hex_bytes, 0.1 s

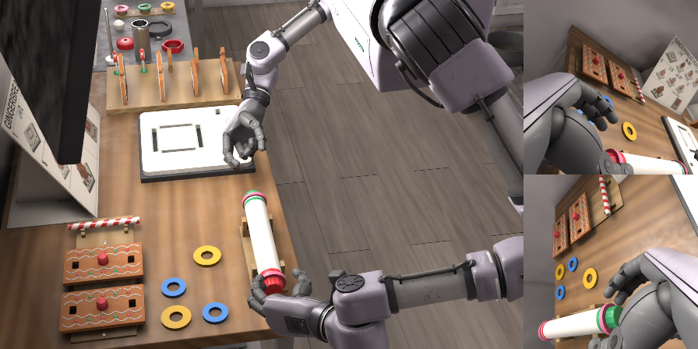R -26 935 1281, 31 21 -93, -78 62 -12, 49, tips 15 15 124, 23 78 125, 5 79 125, -11 40 66, -27 38 59. L 31 933 910, -9 26 96, 96 -23 15, 48, tips 15 -15 125, 23 -78 125, 5 -79 125, -11 -40 66, -27 -38 59. Base. Camera 1926, 0 61 79, 100 0 0

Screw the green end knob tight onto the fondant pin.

8008008008008008007E88008008008008008008008008008008008008008008008097FD8028008008007F1800800800800800800800800800800800800800800800800800800
